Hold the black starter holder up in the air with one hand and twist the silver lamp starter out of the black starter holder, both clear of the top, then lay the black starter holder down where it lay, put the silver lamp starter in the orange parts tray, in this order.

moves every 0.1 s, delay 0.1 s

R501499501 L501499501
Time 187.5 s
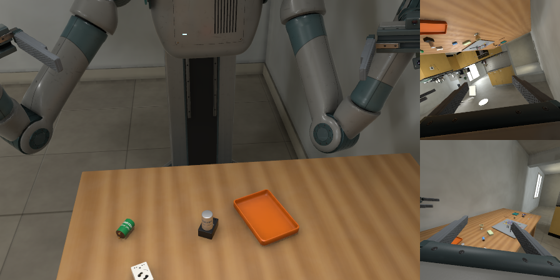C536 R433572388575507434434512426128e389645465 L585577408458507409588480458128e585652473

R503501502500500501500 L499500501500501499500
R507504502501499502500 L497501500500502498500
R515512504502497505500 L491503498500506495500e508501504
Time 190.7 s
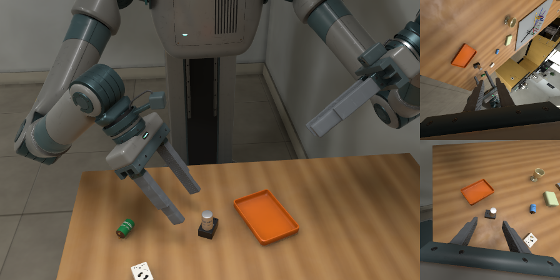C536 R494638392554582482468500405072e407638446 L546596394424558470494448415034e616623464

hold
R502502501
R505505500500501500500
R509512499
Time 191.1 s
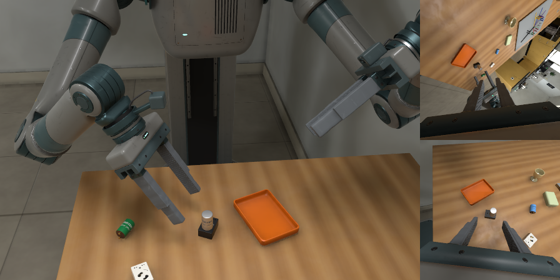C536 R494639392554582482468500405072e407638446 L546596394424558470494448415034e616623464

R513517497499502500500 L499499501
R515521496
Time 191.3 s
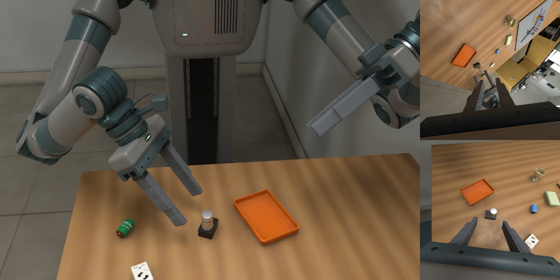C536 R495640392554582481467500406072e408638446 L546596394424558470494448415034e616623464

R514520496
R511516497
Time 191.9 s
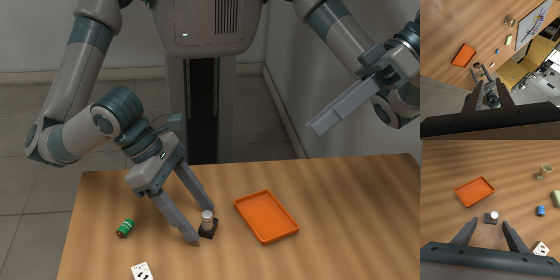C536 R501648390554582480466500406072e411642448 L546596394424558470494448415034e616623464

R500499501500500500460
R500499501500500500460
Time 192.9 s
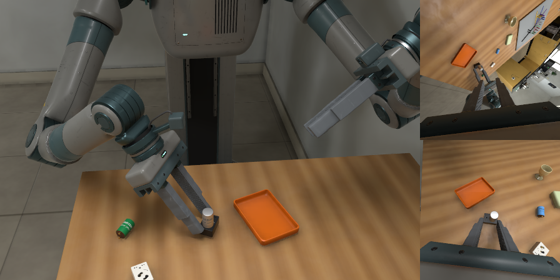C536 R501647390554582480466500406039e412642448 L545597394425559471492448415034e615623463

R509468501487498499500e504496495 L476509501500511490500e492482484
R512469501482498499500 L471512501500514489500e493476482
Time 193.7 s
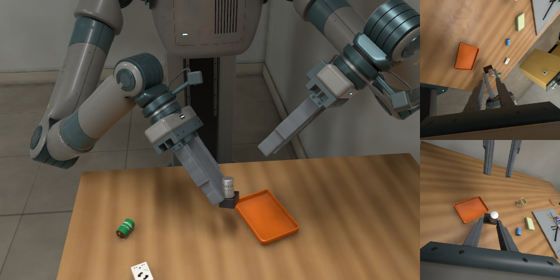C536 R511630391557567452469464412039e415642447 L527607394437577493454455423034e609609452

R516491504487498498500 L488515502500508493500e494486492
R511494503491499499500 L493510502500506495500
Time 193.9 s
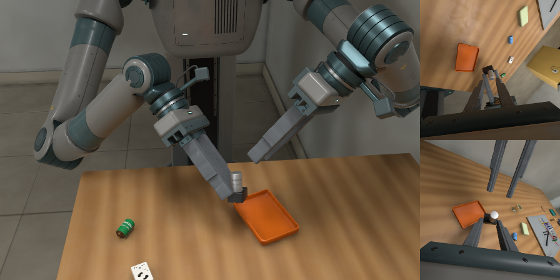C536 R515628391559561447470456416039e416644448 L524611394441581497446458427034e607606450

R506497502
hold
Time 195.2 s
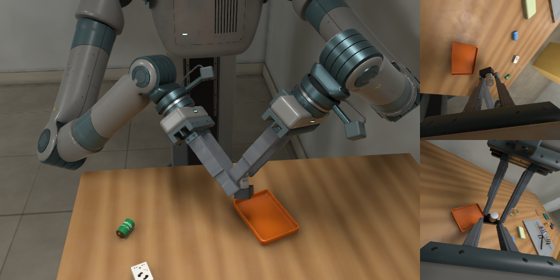C536 R517628392559558444470451418039e417645449 L518620394444583500442460429034e603608449

L500499501500501500466
hold
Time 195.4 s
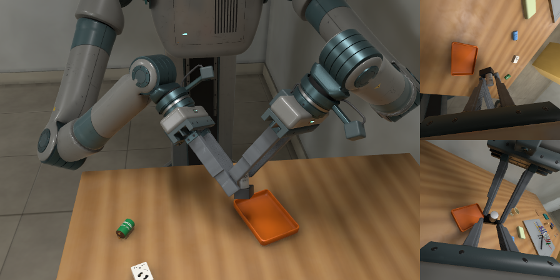C536 R517628392559558444470451418039e417645449 L518620394444583500442460429033e603608449

hold
L500499501
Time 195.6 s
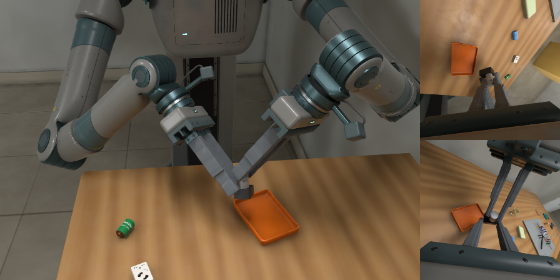C536 R517628392559558444470451418039e417645449 L518620394444583500442460429019e603608449

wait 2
L500499501500497502500
R500499501500499500500 L500499501500494504500
L500499500499488508500
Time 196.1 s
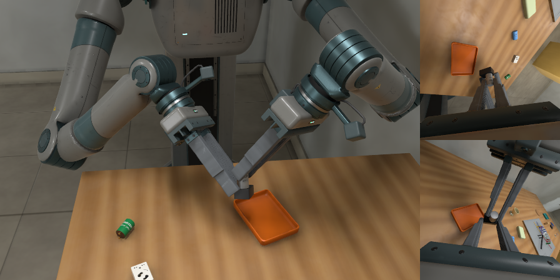C536 R517628392559558444470451418039e417645449 L518620394443583500442460429019e603609449

L500499500499483511500
L500499500499480513500
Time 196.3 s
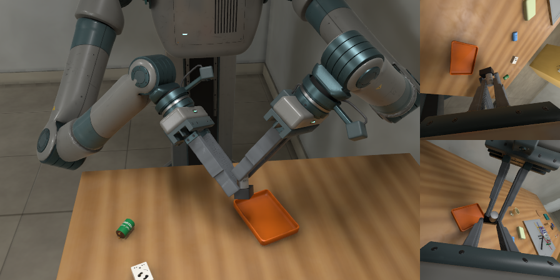C536 R517628392559558444471451418039e417645449 L517620394441581497447458426019e604611451

L500498501499479513500
L500498501498479514500
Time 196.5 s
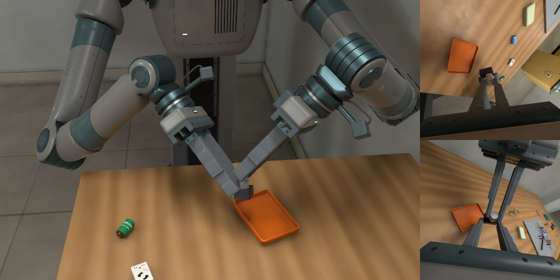C536 R517628392559558445471451418039e417645449 L518620394436576489459454421019e607615454

L499499501498479514500
R500499501499501499500 L499499500498479514500
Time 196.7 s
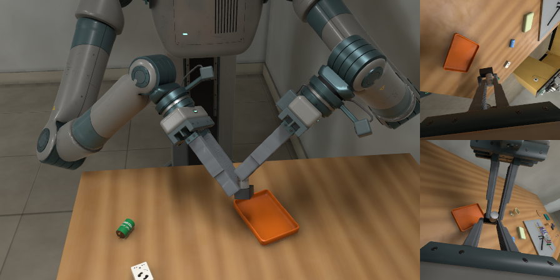C536 R517628392559558445471451418039e417645449 L518620394433571480472451417019e610620458

L500499500499479514500
L500499501499479513500
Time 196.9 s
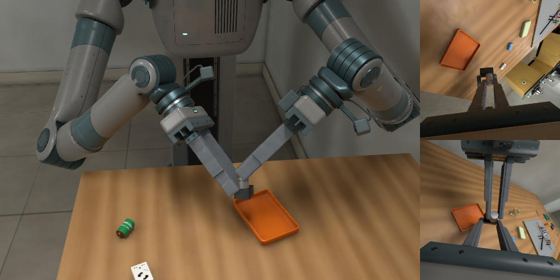C536 R517628392559558444471451418039e417645449 L517620394430566471487449415019e611626463

L500498501499479513500
L500498501499479513500
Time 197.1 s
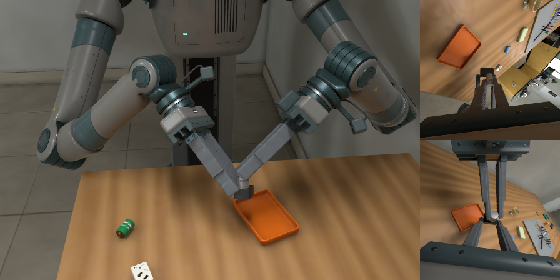C536 R517628392559558444470451418039e417645449 L517620394430560462502448415019e612631467

L499498501499479514500
L499498501498479514500
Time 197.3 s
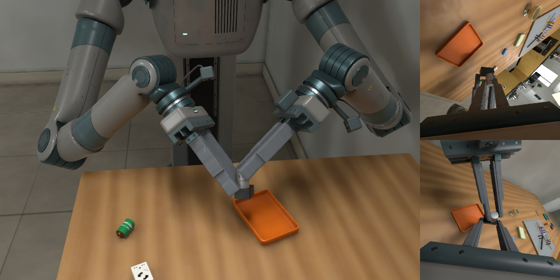C536 R517628392559558444470451418039e417645449 L518620394431555453516447416019e612636471

L500498501498480513500
L500498501499484511500
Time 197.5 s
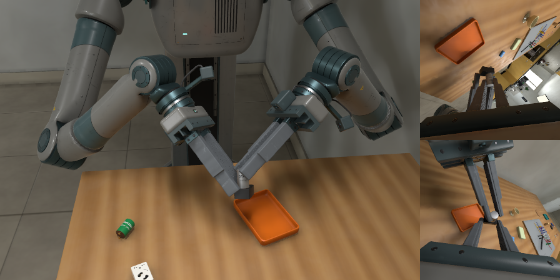C536 R517628392559558444470451418039e417645449 L518620393434549443530449420019e609642476

L500498502499488508500
L499498502500495504500
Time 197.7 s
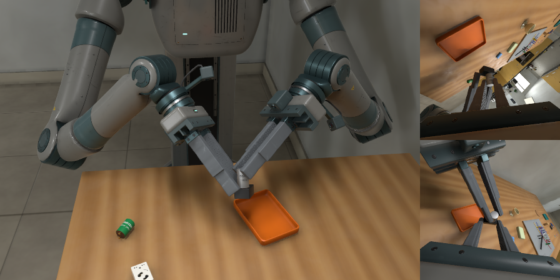C536 R517628392559557444470451418039e417645449 L518619393437544436542450424019e606647479

L499497503500500500500
L499495504500503498500
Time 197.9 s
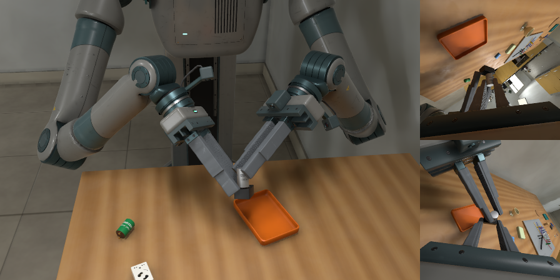C536 R517628392559557444470451418039e417645450 L518619394439541433548452427019e604649481

R500498501500500500500 L499494505
R500499501 L500495504500502499500
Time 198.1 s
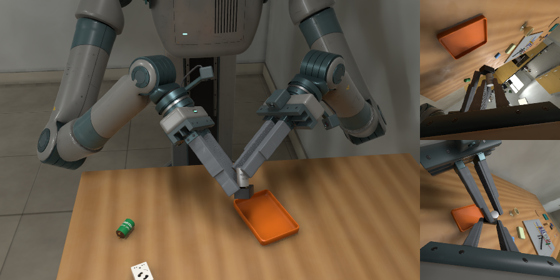C536 R517628392559557444470451418039e417645450 L517619394438542434546451426019e605648480

hold
hold
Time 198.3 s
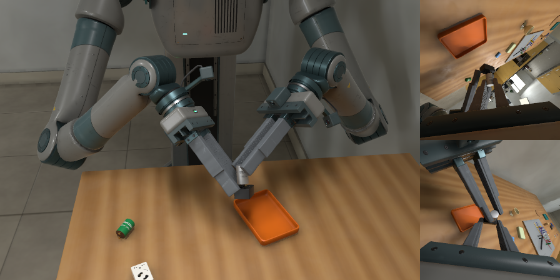C536 R517628392560557444470451418039e417645449 L517618395438543434545451425019e605648479

hold
R499500500502500500500 L500497502499501498500
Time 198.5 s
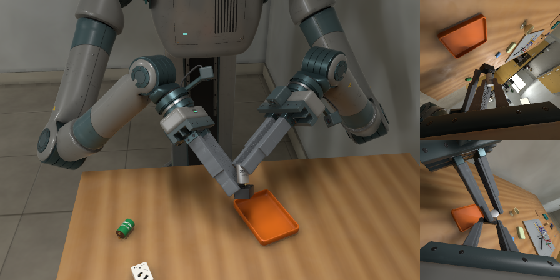C536 R517628392560557444470451418039e417645449 L517618395437543435544451425019e605647479

R499502500503500501500 L500496503498503496500
R495505498507501501500 L501493506496506491500
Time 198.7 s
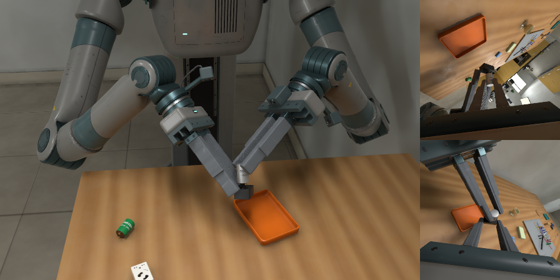C536 R517628392559558444470452418039e417645449 L518618395437543435544450425019e606647479

R492509498510501501500 L502491509494509488500
R486512497514501501500 L504490511493512484500
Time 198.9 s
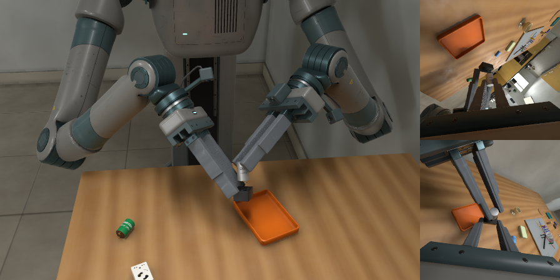C536 R516629391559560446470455416039e417645449 L518617396437545436538446425019e607646478

R482513497517502501500 L506490512492513483500
R479514498519502502500 L509493510492514482500
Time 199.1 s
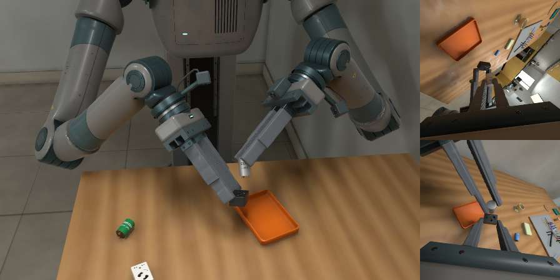C536 R514631391558565451470462413039e416644448 L518615397437548438528440425019e610642476

R478515499520502502500 L512498507492514482500
R478516500520502502500 L513504503492514482500
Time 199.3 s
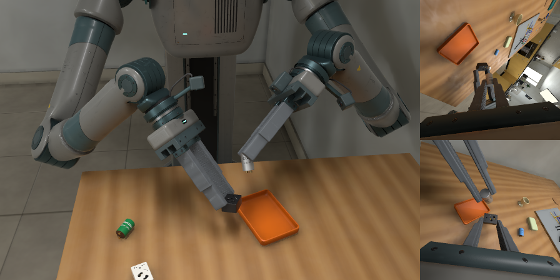C536 R510634390557571458469471409039e415642447 L520614399438551441516434426019e613637474

R480518501520502502500 L513508499492513482500
R482520502519502502500 L512512496492513482500
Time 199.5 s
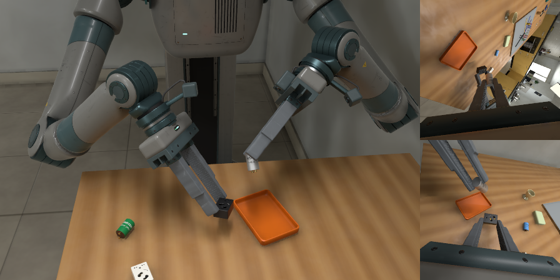C536 R507637390556576466468482407039e414641446 L522615399439555443503430429019e617633473

R484522502517502502500e500500499 L510513495492513482500
R487523501512501501500 L509513495492513482500e512481494
